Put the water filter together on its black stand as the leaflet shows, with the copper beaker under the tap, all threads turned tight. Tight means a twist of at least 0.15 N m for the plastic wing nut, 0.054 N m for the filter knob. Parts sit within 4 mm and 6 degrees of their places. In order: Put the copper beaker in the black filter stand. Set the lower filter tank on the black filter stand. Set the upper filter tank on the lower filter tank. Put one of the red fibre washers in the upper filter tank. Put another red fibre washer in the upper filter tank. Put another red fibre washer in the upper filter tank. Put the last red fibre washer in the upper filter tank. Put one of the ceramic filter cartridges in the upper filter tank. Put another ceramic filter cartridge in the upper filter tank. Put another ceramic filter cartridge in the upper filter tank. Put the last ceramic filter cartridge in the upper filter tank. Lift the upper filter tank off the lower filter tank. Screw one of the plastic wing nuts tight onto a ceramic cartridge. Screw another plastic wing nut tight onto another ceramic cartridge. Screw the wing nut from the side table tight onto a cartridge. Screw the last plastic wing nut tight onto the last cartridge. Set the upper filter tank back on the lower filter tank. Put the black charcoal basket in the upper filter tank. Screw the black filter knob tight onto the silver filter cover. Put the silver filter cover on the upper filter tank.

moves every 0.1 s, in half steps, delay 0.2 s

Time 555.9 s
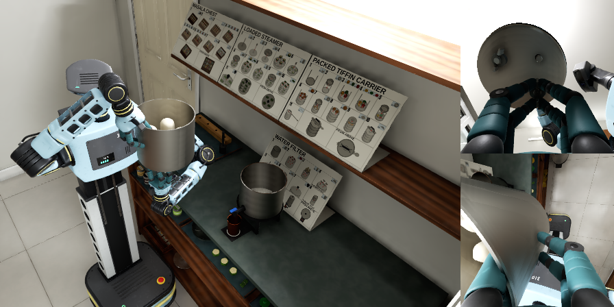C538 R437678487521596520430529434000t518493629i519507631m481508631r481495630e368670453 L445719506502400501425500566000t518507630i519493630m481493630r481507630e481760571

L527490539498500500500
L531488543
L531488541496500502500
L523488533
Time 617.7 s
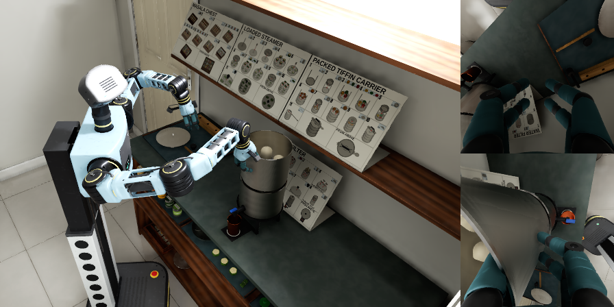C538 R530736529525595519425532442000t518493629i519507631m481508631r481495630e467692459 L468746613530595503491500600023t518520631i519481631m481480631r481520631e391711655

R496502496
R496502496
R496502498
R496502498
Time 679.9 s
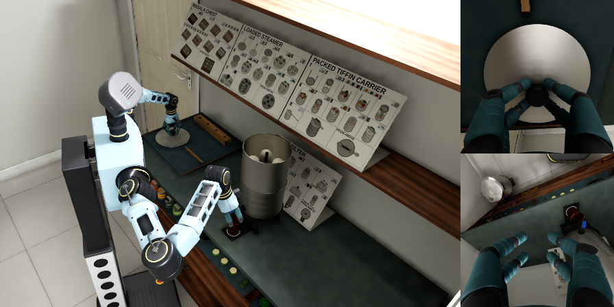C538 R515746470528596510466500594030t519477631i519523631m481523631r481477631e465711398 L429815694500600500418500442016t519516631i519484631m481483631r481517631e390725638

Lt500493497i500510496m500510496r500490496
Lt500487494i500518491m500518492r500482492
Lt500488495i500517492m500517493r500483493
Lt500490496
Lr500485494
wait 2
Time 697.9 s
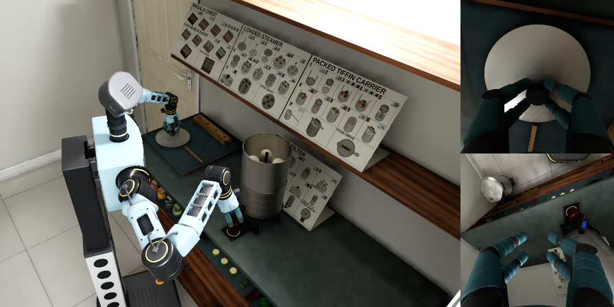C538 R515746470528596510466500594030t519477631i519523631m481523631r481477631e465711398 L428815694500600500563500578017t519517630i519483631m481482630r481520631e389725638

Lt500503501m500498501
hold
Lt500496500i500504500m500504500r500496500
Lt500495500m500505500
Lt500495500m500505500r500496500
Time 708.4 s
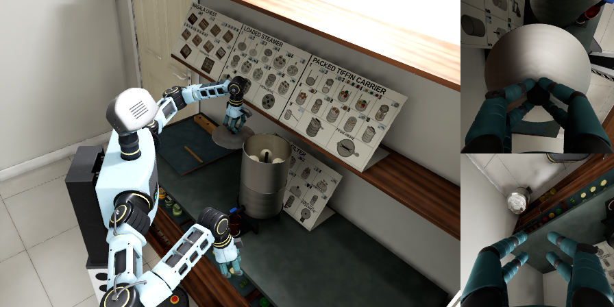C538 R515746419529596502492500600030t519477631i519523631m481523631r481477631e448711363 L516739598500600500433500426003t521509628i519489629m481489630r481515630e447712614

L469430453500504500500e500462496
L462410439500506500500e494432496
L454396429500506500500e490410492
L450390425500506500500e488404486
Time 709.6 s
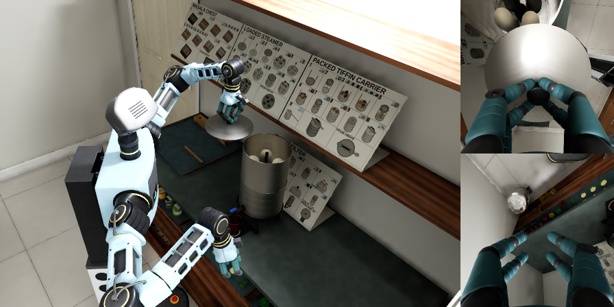C538 R515746419530596502492500600030t519477631i519523631m481523631r481477631e448711363 L512704565499600500427500432003t521509628i519489629m481489630r481515630e452682604

L597498403498506498500e585474400
L591500411498506498500
L582500420500506498500
L564500440
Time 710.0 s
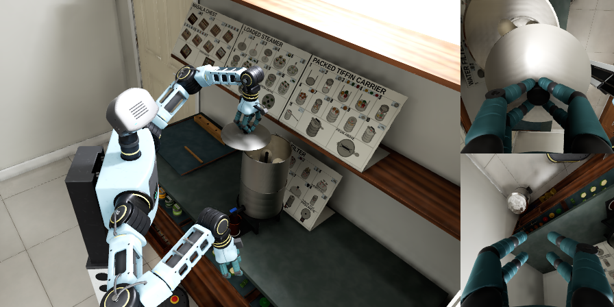C538 R515746418530596502492500600030t519477631i519523631m481523631r481477631e448711363 L529704548499600500425499434003t521509628i519489629m481489630r481515630e466675589

L543500457
L521498479
L506498492
hold
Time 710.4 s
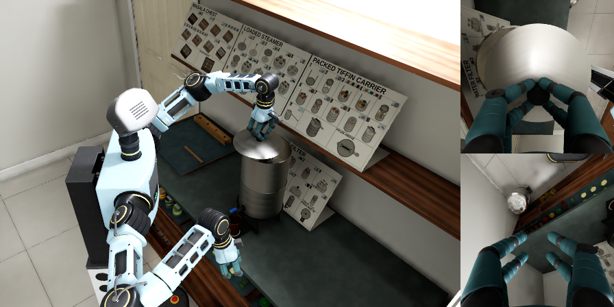C538 R515746418529596502492500600030t519477631i519523631m481523631r481477631e448711363 L540704538499600501423500436003t521509628i519489629m481489630r481515630e476674574

hold
hold
hold
hold
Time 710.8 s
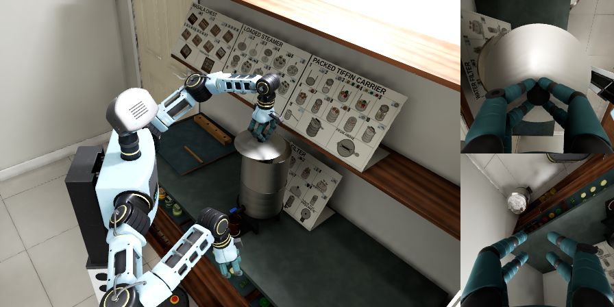C538 R515746418530596502492500600030t519477631i519523631m481523631r481477631e448711363 L540704537500600500423500436003t521509628i519489629m481489630r481515630e477674573

hold
L496498506
hold
hold
hold
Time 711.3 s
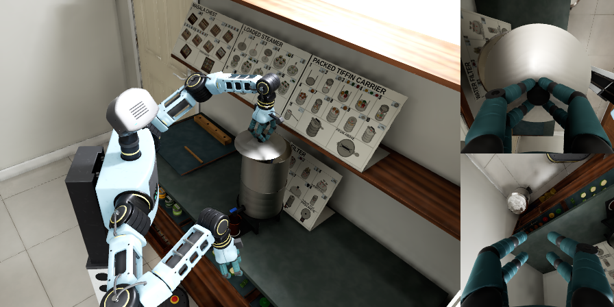C538 R515746418529596502492500600030t519477631i519523631m481523631r481477631e448711363 L541704537500600500423500436003t521509628i519489629m481489630r481515630e477674573

hold
L502504508
L510512514
L523526527
L533532535
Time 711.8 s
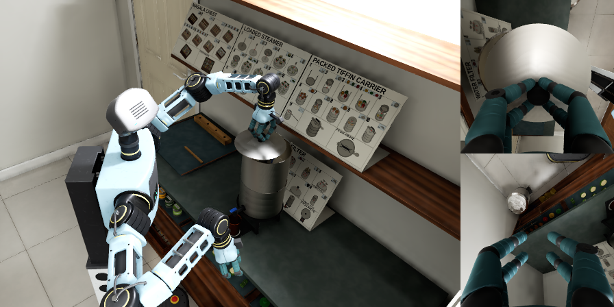C538 R515746418530596502492500600030t519477631i519523631m481523631r481477631e448711363 L541705538500600500423500436003t521509628i519489629m481489630r481515630e477674573

L537530537
L533522533
L523512523
L512506514
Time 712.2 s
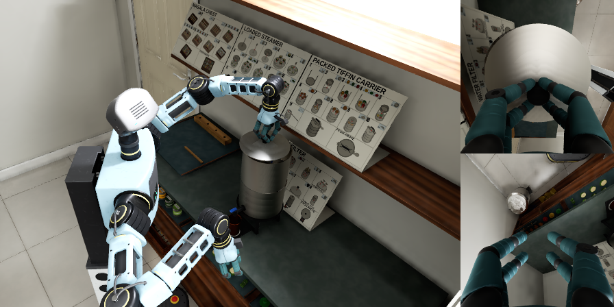C538 R515746418530596502492500600030t519477631i519523631m481523631r481477631e448711363 L547710543499600500423500436003t521509628i519489629m481489630r481515630e479677573

hold
hold
L496498502500500498500
hold
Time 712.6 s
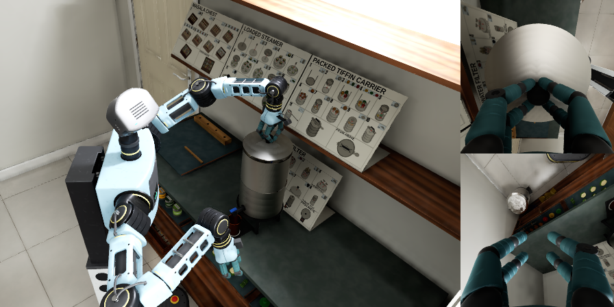C538 R515746418530596502492500600030t519477631i519523631m481523631r481477631e448711363 L549711545500600500423500436003t521509628i519489629m481489630r481515630e481679572

hold
hold
L496500502
L496504502
L496506502
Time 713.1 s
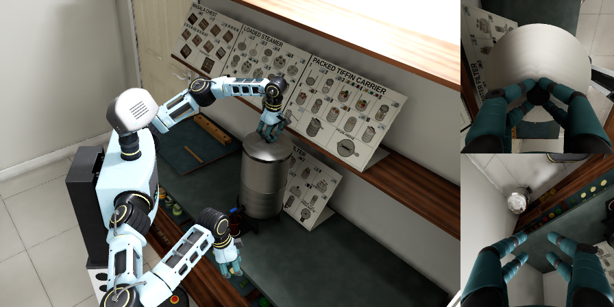C538 R515746418529596502492500600030t519477631i519523631m481523631r481477631e448711363 L550711545500600500423500436003t521509628i519489629m481489630r481515630e481678572

L496508502
L496510502
L496510502
L496510502
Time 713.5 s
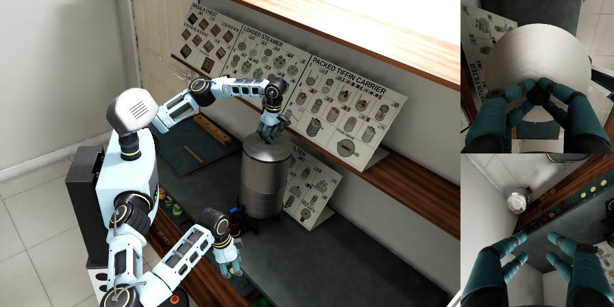C538 R515746418529596502492500600030t519477631i519523631m481523631r481477631e448711363 L549712545500600500423501436003t521509628i519489629m481489630r481515630e481679573

L498510502
L498508504
L498498504
hold
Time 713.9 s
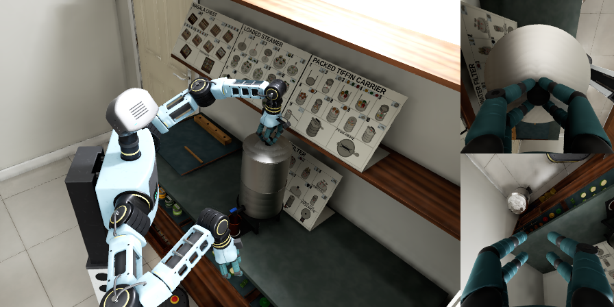C538 R515746418530596502492500600030t519477631i519523631m481523631r481477631e448711363 L549714545500600501423501436003t521509628i519490629m481489630r481515630e481679573

hold
hold
hold
hold
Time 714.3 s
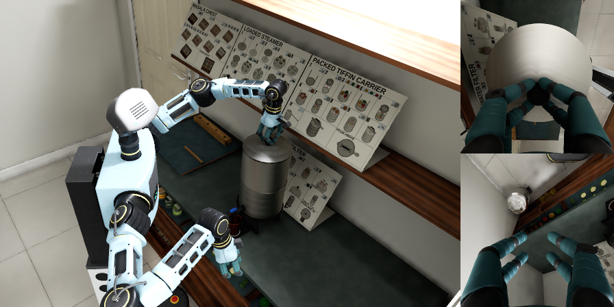C538 R515746418529596502492500600030t519477631i519523631m481523631r481477631e448711363 L550714545500600500423500436003t521509628i519489629m481489630r481515630e481680573

Lt498491496i500517491m500519490r500479490
Lt498498499i500508496m500509495r500488495
Lt498509502i500494501m500495500r500502500
Lt498516502i500486502m500486501r500510501
Lt498517502i500484502m500485501r500511501
Lt499514501r500511500
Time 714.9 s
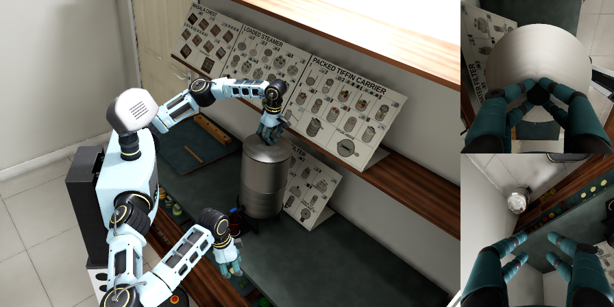C538 R515746418530596502492500600030t519477631i519523631m481523631r481477631e448711363 L550714545500600500423500436006t520511629i519488629m481488630r481515630e481679573

L496500502t499505500i500494500m500495500r500505500
Lt500499500i500499500m500499500r500501500
hold
hold
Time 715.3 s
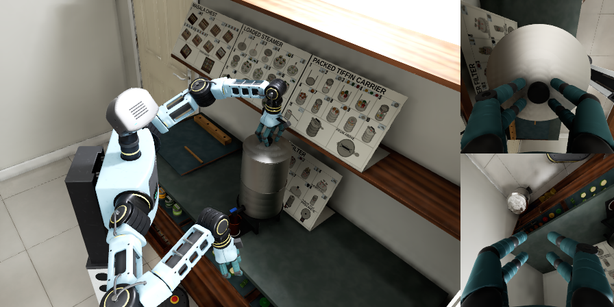C538 R515746418530596502492500600030t519477631i519523631m481523631r481477631e448711363 L549714545500600500423501436038t519528631i519474631m481474631r481527631e481679573

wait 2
L496492502
L496480502
L492462498
L484448494
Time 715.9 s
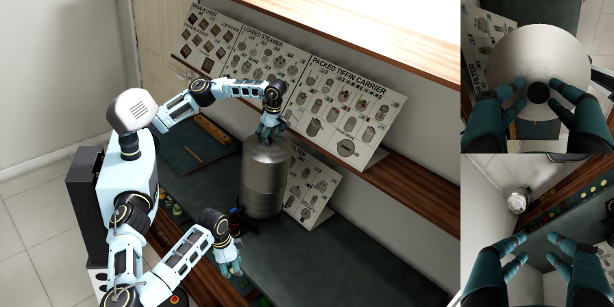C538 R515746418530596502492500600030t519477631i519523631m481523631r481477631e448711363 L549714545500600500423500436035t519525631i519474631m481474631r481526631e481679573

L469440481500498500500
L451442473500492500500
L435454470500476502500
L427472480502456504500
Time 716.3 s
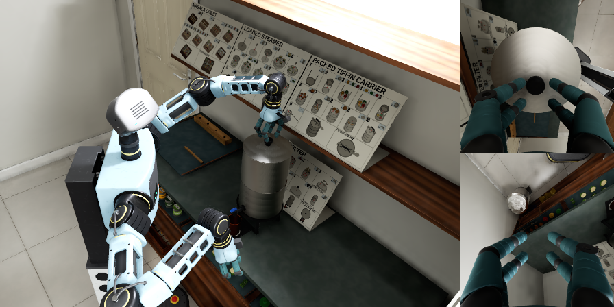C538 R515746418529596502492500600030t519477631i519523631m481523631r481477631e448711363 L548706544500600500424500436035t519525631i519474631m481474631r481526631e480677571

L426492496502434506500
L432506512502416506500e463486543
L435514524502404508500e461488547
L437518530502398508500e459492547
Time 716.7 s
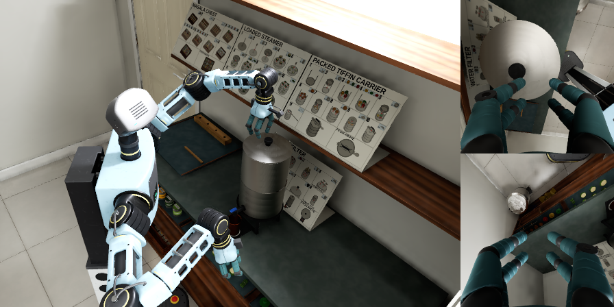C538 R515746418530596502492500600030t519477631i519523631m481523631r481477631e448711363 L537700540499600501439501421035t519525631i519474631m481474631r481526631e475673575

L435520532502398510500e459496549
L435520532500398510500e455500551
L435520532498398508500e453502551
L437518532498396508500e449506551
